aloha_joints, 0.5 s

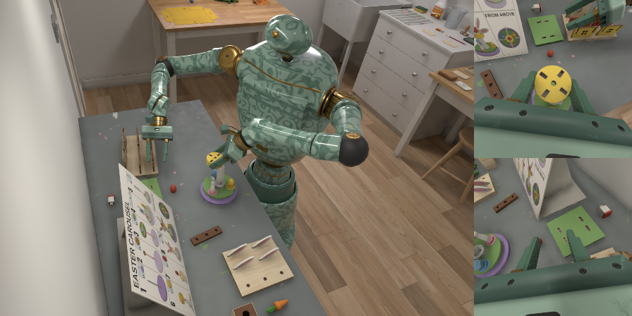R joints 48 67 -49 119 -128 50 -6, 531 -235 128, 58 49 -65, 64 -77 0, 48. L joints 114 29 -106 123 -127 49 33, 447 -30 196, 31 -58 -75, -88 -48 1, 58. Torso joints 282. Base. Camera 1162 489 1023, -63 -38 -68, -59 80 10
[1.987, 0.513, -1.858, 2.150, -2.210, 0.856, 0.582, 0.52, 0.846, 1.167, -0.849, 2.076, -2.229, 0.871, -0.106, 0.43, 0.282, 0.000, 0.000, 0.000]

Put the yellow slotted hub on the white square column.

[1.955, 0.526, -1.854, 2.279, -2.394, 0.936, 0.727, 0.44, 0.846, 1.167, -0.849, 2.075, -2.228, 0.871, -0.106, 0.43, 0.282, 0.000, 0.000, 0.000]
